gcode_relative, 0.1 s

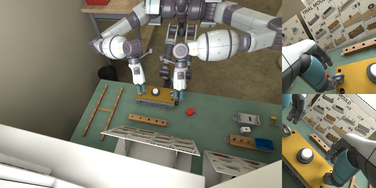R 709 -147 135, 0 0 -100, 95 31 0, 42, tips 18 25 154, 34 87 155, 9 87 154. L 711 63 134, 0 -1 -100, -96 -30 0, 42, tips 24 -25 154, 34 -87 154, 9 -87 154. Base. Camera 1257 88 925, -52 -24 -82, -26 96 -11

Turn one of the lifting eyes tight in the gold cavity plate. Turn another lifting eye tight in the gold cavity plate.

T1 G91 G1 X9.6 Y-3.1 Z-0.4 A-0.1 B0.0 C1.4 S40.0
T1 M100 (thumb) 1.1 0.6 0.1
T2 G91 G1 X9.9 Y-3.8 Z0.2 A-0.1 B0.0 C1.7 S40.2
T2 M100 (thumb) -1.2 0.1 -0.3
